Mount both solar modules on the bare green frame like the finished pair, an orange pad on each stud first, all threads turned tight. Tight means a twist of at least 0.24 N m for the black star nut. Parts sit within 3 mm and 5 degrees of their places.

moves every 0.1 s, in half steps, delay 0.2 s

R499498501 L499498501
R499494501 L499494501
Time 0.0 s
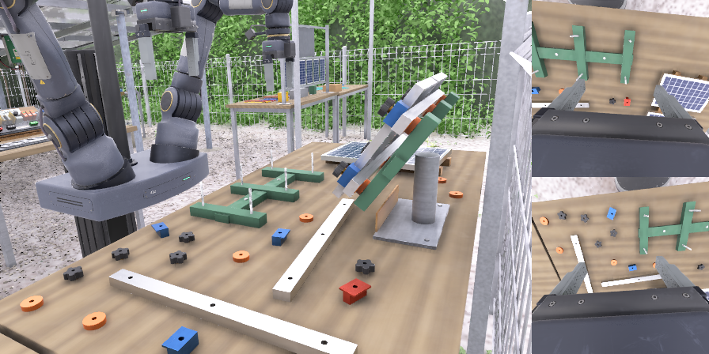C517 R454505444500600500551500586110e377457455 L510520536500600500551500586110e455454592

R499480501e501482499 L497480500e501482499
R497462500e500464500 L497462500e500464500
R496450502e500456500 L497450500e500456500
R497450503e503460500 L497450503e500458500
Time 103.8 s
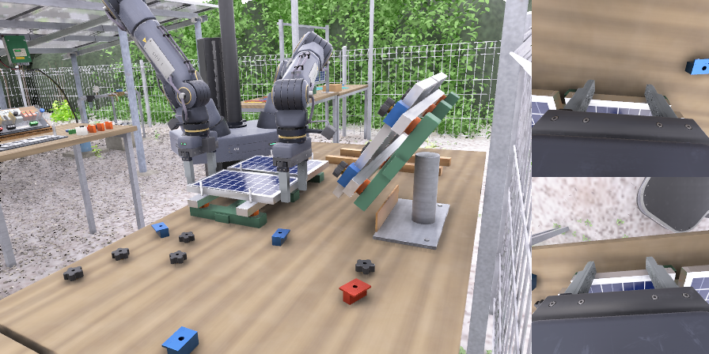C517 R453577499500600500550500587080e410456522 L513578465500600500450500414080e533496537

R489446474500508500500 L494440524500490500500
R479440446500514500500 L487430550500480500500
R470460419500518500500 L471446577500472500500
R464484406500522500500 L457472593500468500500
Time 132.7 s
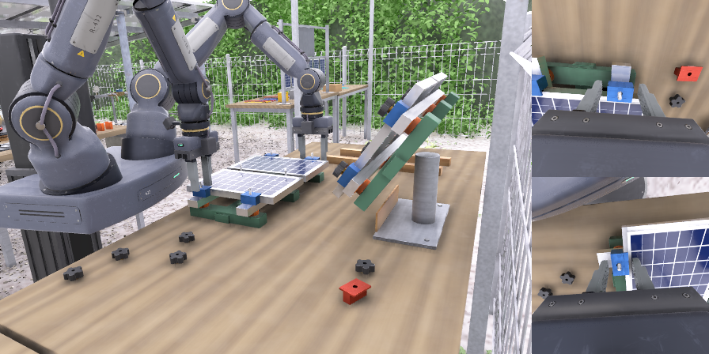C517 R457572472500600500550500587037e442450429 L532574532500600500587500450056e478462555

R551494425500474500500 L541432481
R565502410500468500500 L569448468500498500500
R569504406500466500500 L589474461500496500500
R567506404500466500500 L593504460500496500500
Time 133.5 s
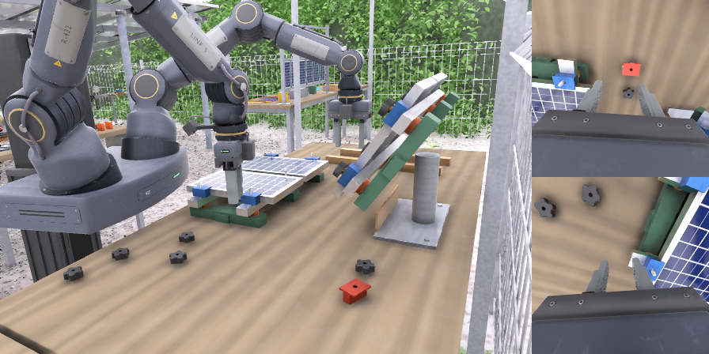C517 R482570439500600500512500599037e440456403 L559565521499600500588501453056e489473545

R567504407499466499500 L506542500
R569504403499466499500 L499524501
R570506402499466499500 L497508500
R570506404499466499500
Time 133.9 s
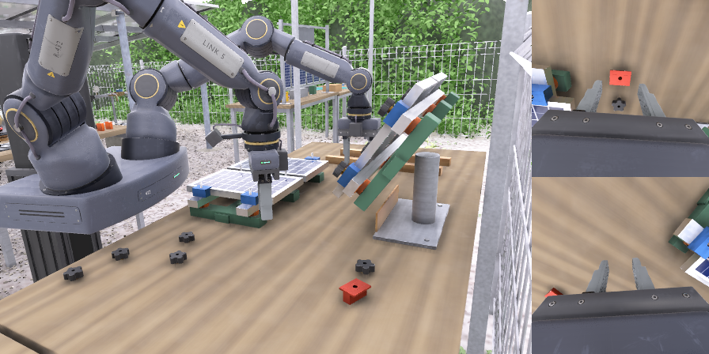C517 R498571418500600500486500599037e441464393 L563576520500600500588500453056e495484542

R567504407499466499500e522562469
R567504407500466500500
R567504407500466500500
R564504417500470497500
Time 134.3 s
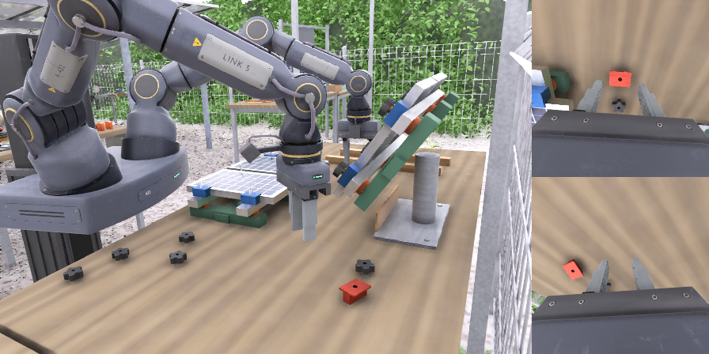C517 R514572397499600500462500592037e444476385 L563577520500600500588500453056e495484542

R556506426500472497500
R538512446499480499500
R522516469499488499509
R511512488
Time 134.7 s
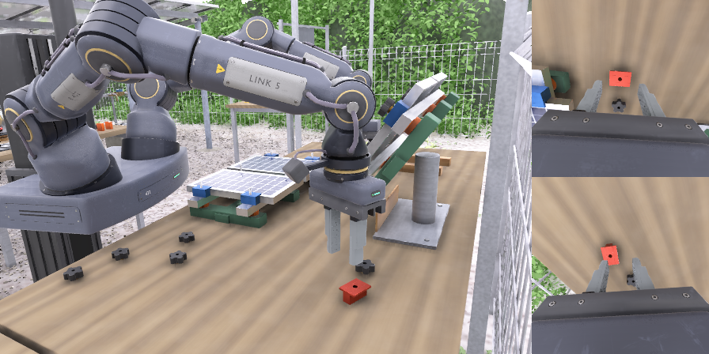C517 R527574379499600501443499582037e451490383 L563577520500600500588500453056e495484542

R501506499
R499500501
hold
hold
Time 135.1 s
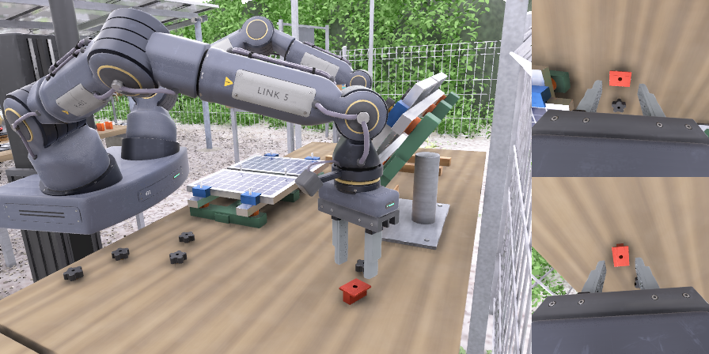C517 R529577377500600500440500580046e454495384 L563577520500600500588500453056e495484542

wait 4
R497496503
hold
hold
hold
L499510501500498500500
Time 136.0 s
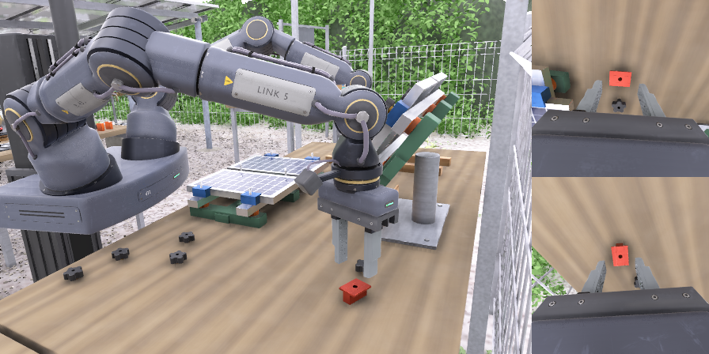C517 R529576377500600500440500580046e454495384 L563577520500600500588500453056e495484542

L499522501
L499530501501498499500
L497532500501498499500
L497526500
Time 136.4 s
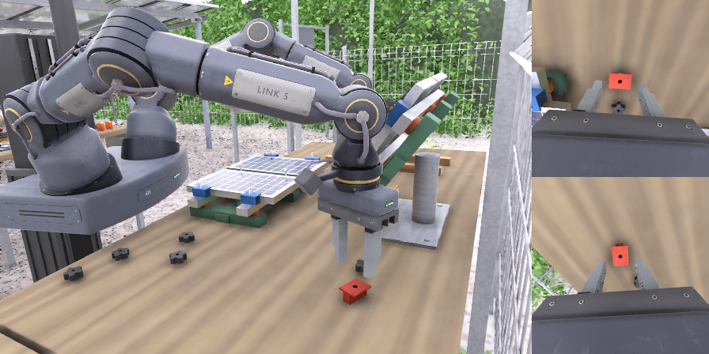C517 R529576377500600500440500580046e454495384 L563580520500600500589500454056e496485542

L499518501500500500460
L499510501500500500460
L497502500500500500460
hold
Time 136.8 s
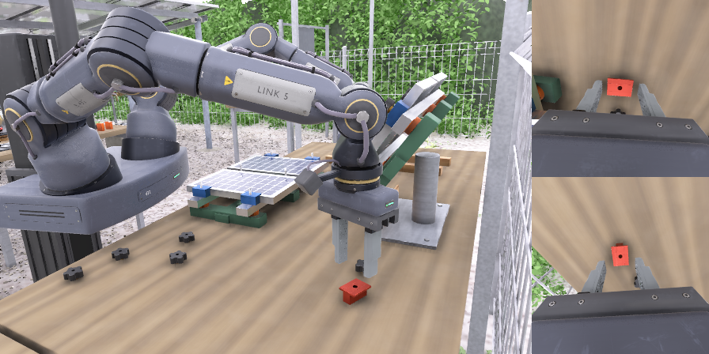C517 R529576377500600500440500580046e454495384 L563585520500600500589500455056e497488541

L497496500500500500460
hold
L499496501
L499478501
L494456500
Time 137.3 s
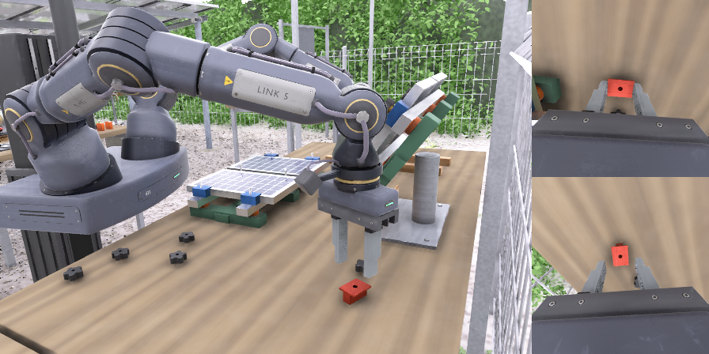C517 R529576377500600500440500580046e454495384 L563586520500600500589500455039e497489541

L477428496
L456412492
L424418488
L397440485
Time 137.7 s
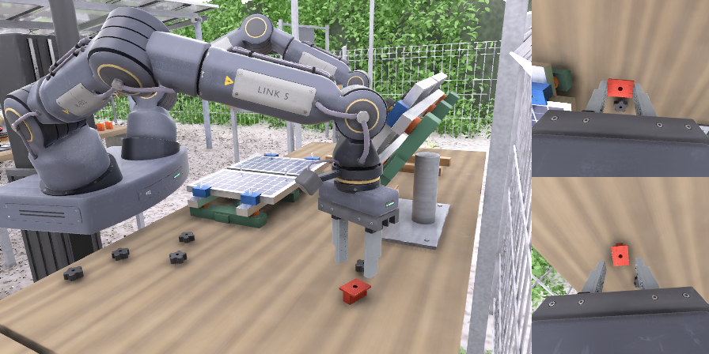C517 R529576377500600500440500580046e454494384 L561577519500600500589500455039e494482542

L385456485
L383466486
L378470486500502500500
L378474489
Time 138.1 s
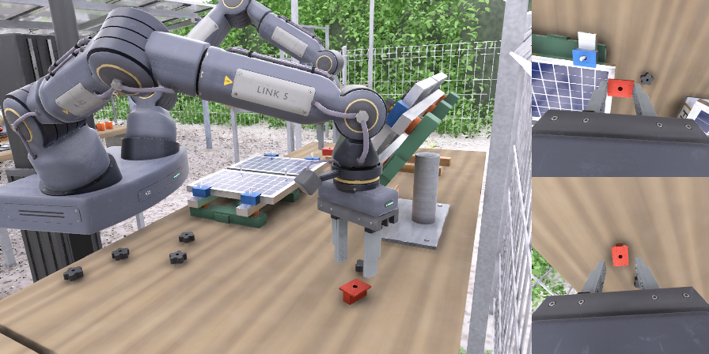C517 R529576377500600500440500580046e454495384 L538562516501600501589500455039e481463546

L379476491499502501500
L379476491500504503500
L376474491
L378474489499502501500
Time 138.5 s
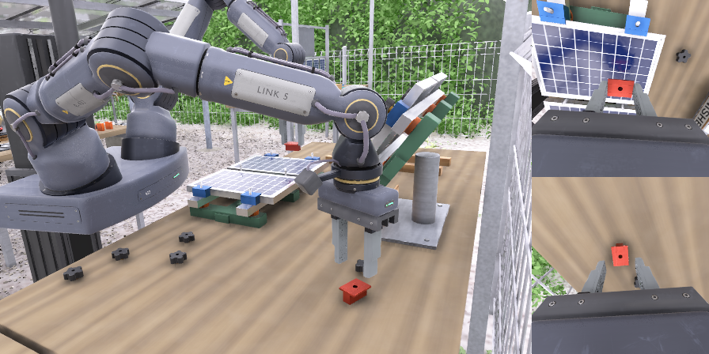C517 R529576377500600500440500580046e454495384 L512556513501600500588499453039e465449549

L389478492499502501500
L402482492
L430494494501502501500
L455508497
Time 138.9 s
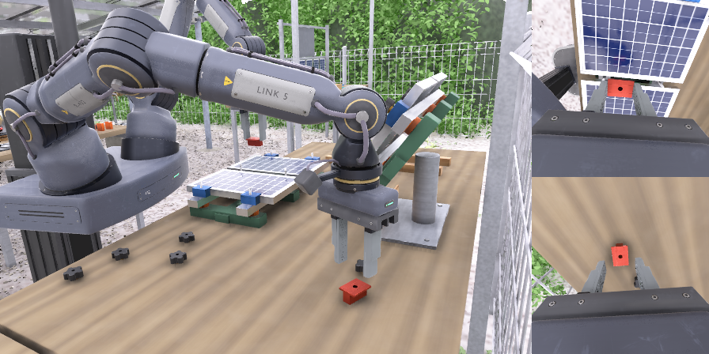C517 R529576377500600500440500580046e454495384 L487551511501600500587499452039e448441553

L477510498
L493506499
hold
hold
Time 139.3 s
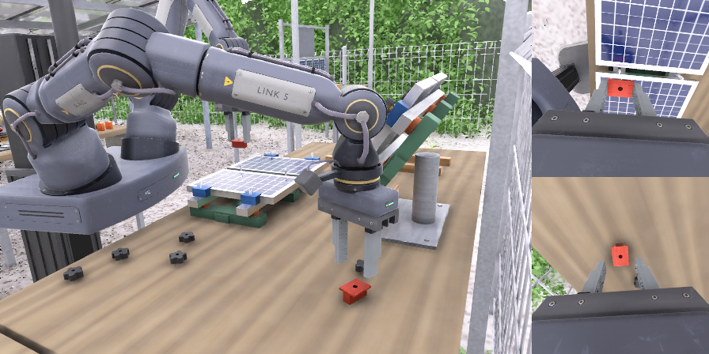C517 R529576377500600500440500580046e454495384 L479552510500600501587500451039e444439554

L499498501
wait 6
L497500503
hold
hold
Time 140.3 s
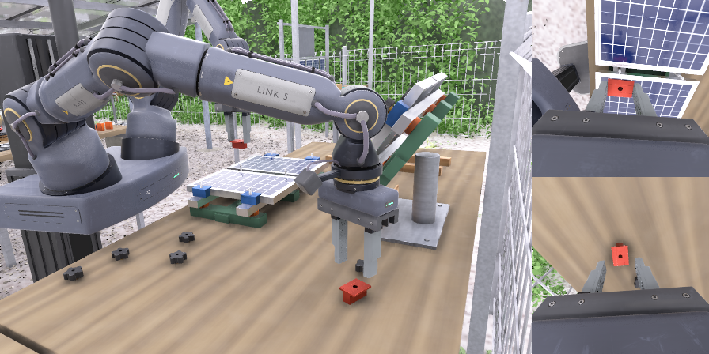C517 R529576377500600500440500580046e454495384 L479553510500600501587500451039e444439554

hold
L499514501497502500500
L497530503
L497536503
L499534501
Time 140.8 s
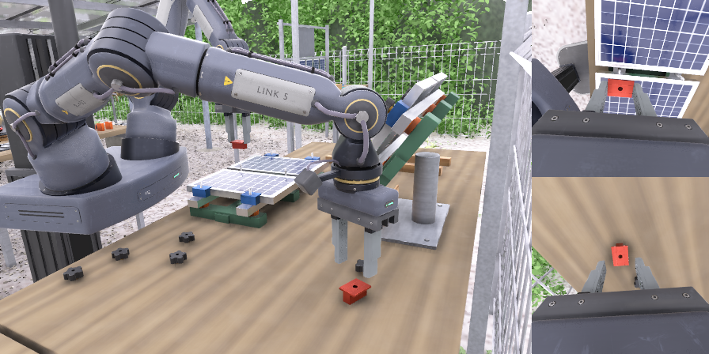C517 R529576377500600500440500580046e454495384 L479554510500600500587500450039e445440554

L499528501
L497522503
L496518502
L499518501
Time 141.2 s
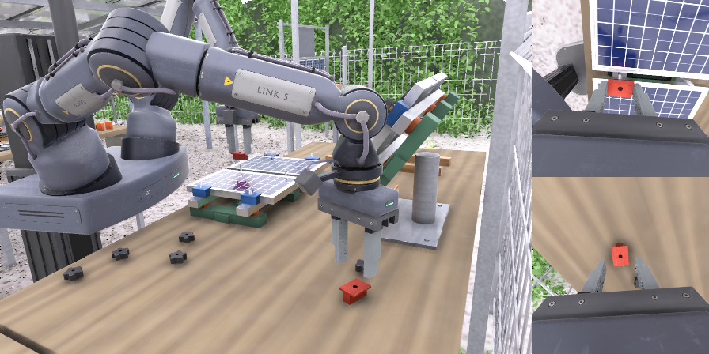C517 R529576377500600500440500580046e454495384 L479561510500600500587500450039e451441551

L500520500
L499520501
L497518500
L497514500
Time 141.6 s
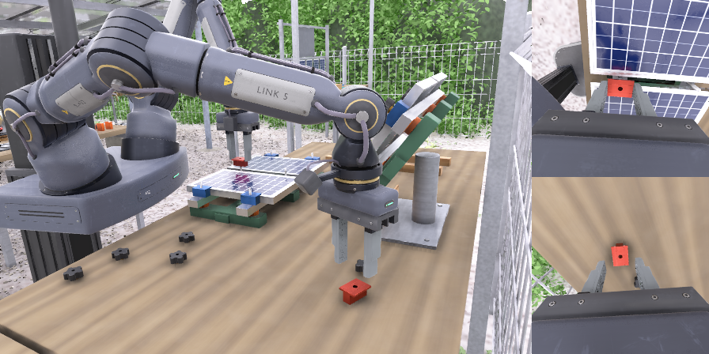C517 R529576377500600500440500580046e454495384 L479566510500600500587500450039e455443548

L499508501
L499502501
hold
hold
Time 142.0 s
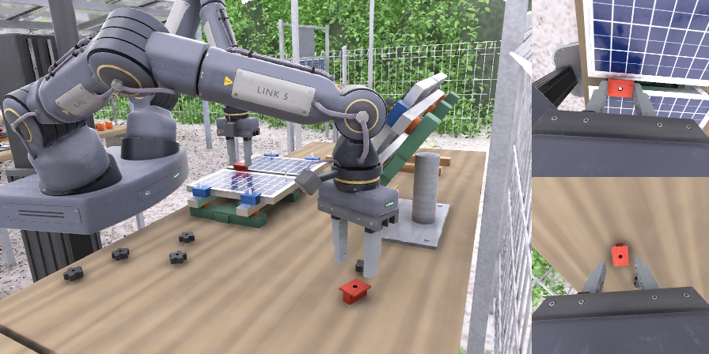C517 R529576377500600500440500580046e454495384 L479569510500600500587500450039e458444547

R499510501
R499522501
R499530501 L499506501
R497532500 L499512501
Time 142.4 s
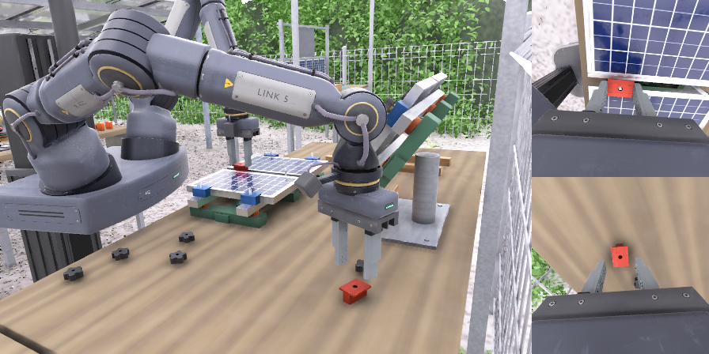C517 R529578377500600500440500580046e454495384 L479569510500600500587500450039e458444547

R497526500 L497512500
R499520501500500500460 L497510500500500500510
R499510501500500500460
R499500501499500499460
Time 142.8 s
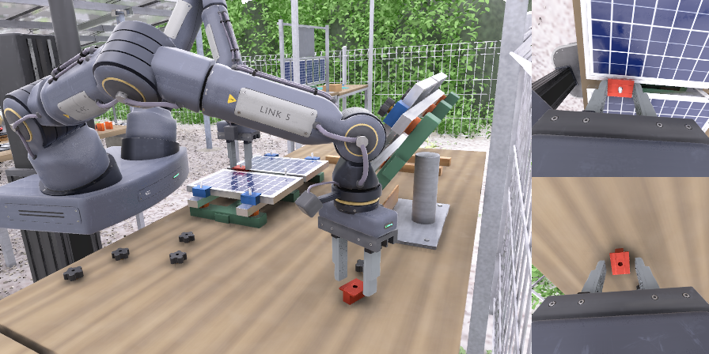C517 R529585377500600500440500580046e455499384 L479572510500600500587500450039e460445545

hold
R497498500500500500500
R497498500500500500468
R496496502 L500496500
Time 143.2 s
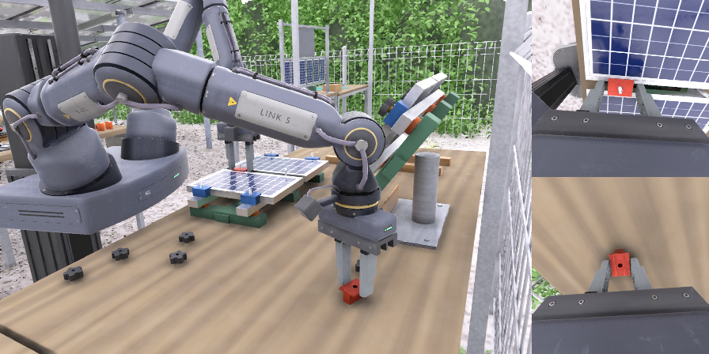C517 R529585377500600500440501580030e455499384 L479572510500600500587500450049e461445545

R492482506 L504480501
R480464517 L514462502
R453456541e464442483 L548456506
R428458565500502500500 L584460508
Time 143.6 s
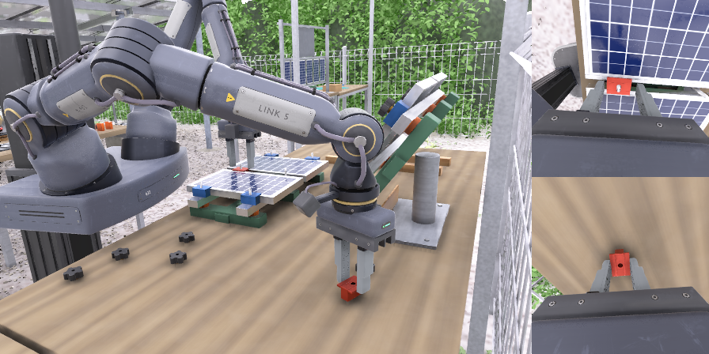C517 R528583378500600500440500580029e455498384 L480569510500600500587500450049e459445546

R431460586501508501500 L608468509
R441460601501518501500 L619476505
R465460614501528501500 L620484501
R484462620501536501500 L621484494
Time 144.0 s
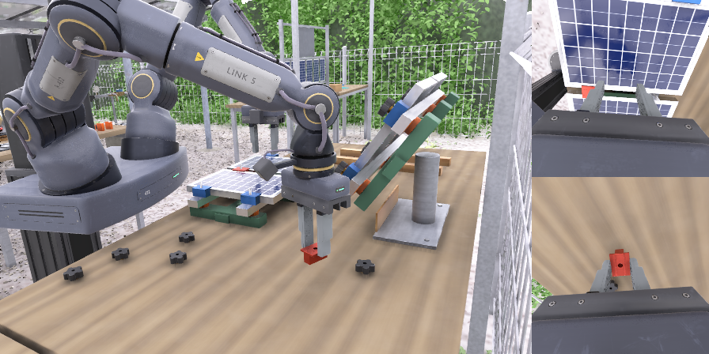C517 R514574393501600499443501582029e446482382 L499561512500600500587500450049e459445550

R495462625501540501500e521468551 L624484488
R496462623500540500500e523474555 L622486484
R495464619500538500500 L610488483
R495464619500540500500 L597488485
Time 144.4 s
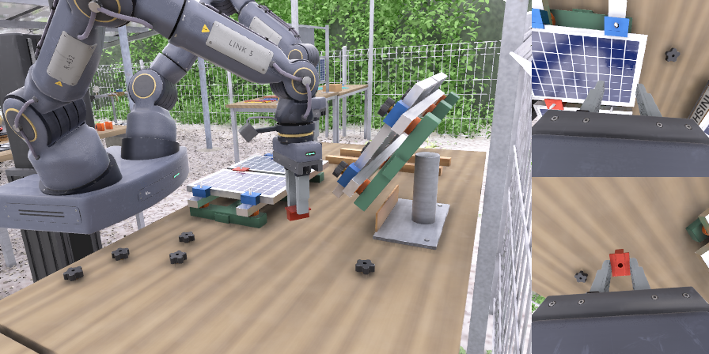C517 R511566419500600500468500595029e446471391 L527558510499600500587501450049e472453548

R498462622500540500500 L576488488
R496462623501540501500 L553492492
R495462622503540500500 L529494494
R496464621501540499500e521492570 L511496497
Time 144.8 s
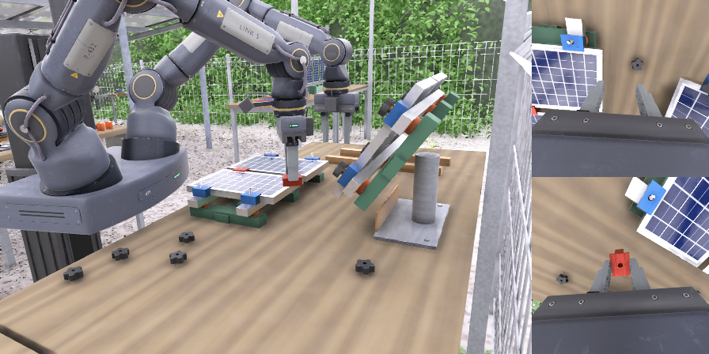C517 R510559442500600499493501600029e450465406 L545556508499600500587501450049e483464542

R495464622500540500500e522496574 L501498499
R496464618500540500500e518500578
R497466611501538499500
R496472596501532499500
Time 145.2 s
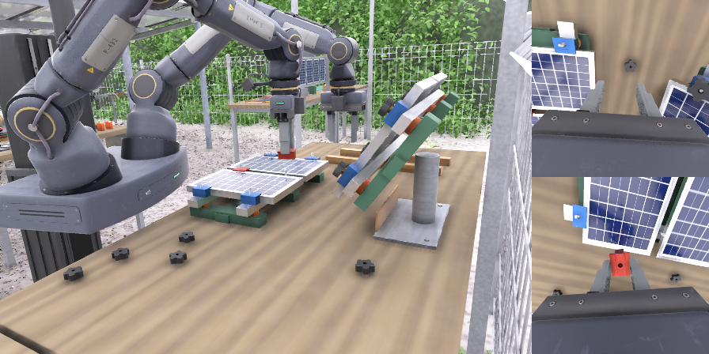C517 R509551469500600500524501597029e455462422 L549556507500600500587500450049e485466541

R497488570500524500500
R497502545500516500500
R498506523
R499504504501502499500
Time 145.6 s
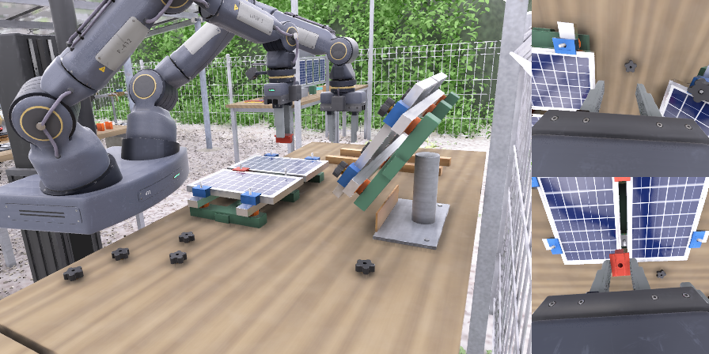C517 R509546491500600499548501588029e456463437 L549556507500600500587500450049e485466541

R497502497
hold
hold
hold
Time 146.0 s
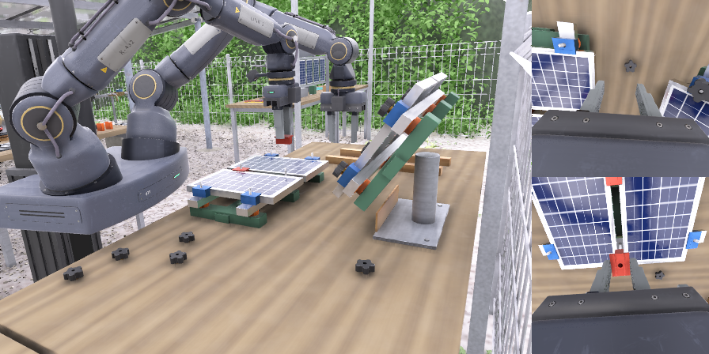C517 R509547493500600500550500587029e457464440 L549556507500600500587500450049e485466541

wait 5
R497498497 L497498497
hold
L497496497
R497500497
L497498497
R499502499
R500522497
R500546497500502500500
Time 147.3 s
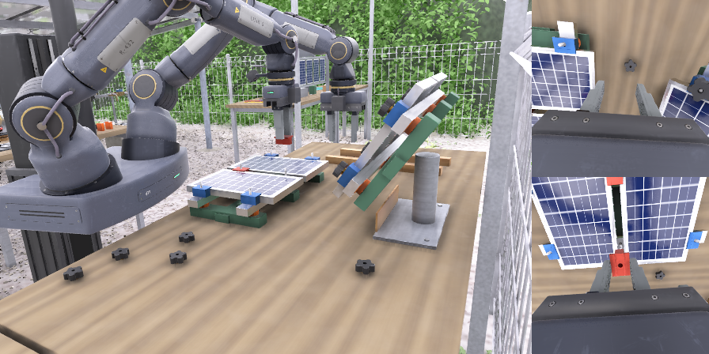C517 R509548493500600500549500587029e457463439 L549556507500600500587500450049e485466541

R500556497
R497556497
R497542497
R496528499
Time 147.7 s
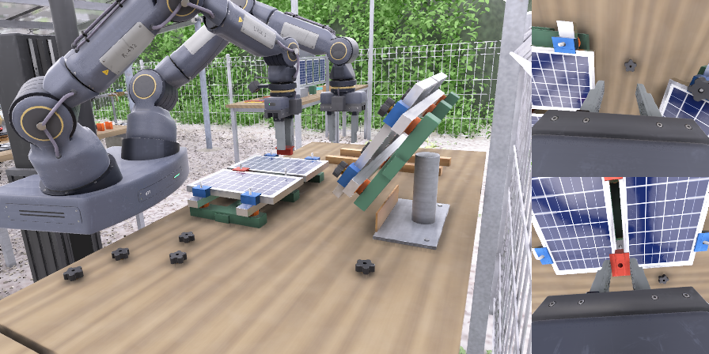C517 R509556493500600500550500586029e459467440 L549556507500600500587500450049e485466541

R497518500
R499516499e511514494
R499518499e512516495
R497520497e508514500
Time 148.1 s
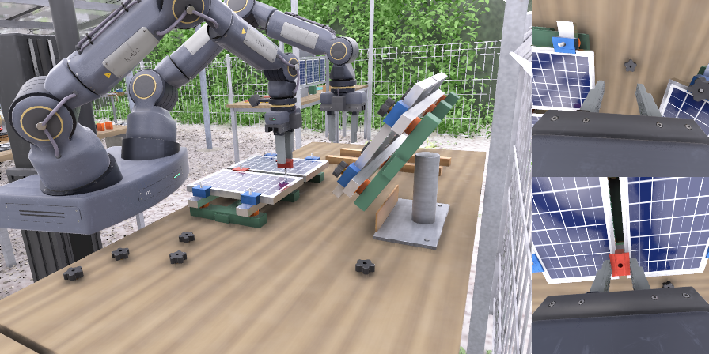C517 R509564493500600500550500586029e461469441 L549556507500600500587500450049e485466541

R496518499e506510503
R497514497e506510503
R497508497e504506501
Re503504500
